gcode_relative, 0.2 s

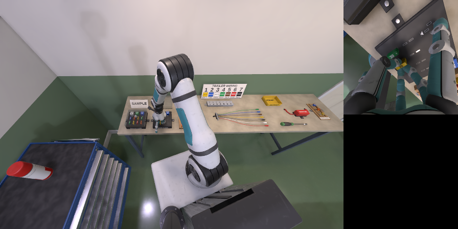R 523 85 904, 0 0 -100, -30 -95 0, 3, tips 0 -10 145, 100 -32 140, 6 8 145, -5 8 146, -89 -29 145. Base. Camera 8 163 1723, 55 -19 -81, -33 -94 0

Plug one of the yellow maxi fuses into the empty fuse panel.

G91 G1 X1.3 Y0.2 Z6.8 A0.0 B0.0 C0.0 S0.0
M100 (thumb) 0.0 -25.6 20.1
M100 (middle) 14.1 19.4 17.6
M100 (ring) -14.1 20.6 18.4
